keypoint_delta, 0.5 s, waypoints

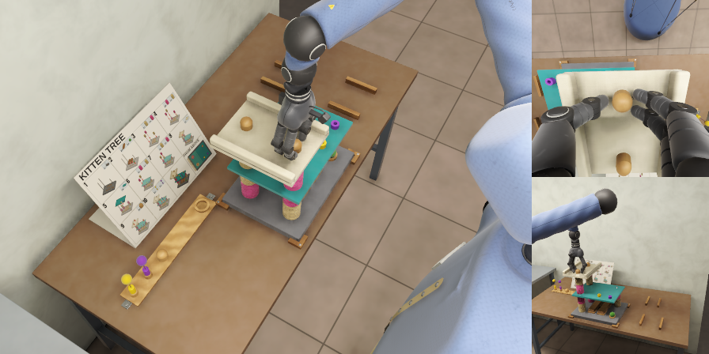R 65 1125 874, 0 100 -1, -59 0 -81, 38, tips 0 -31 177, 15 30 178, -15 29 178. Base. Camera 1501, -1 83 56, 100 1 0

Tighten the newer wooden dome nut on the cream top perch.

R498499500447501512552500485t500500500i500501500m500500500
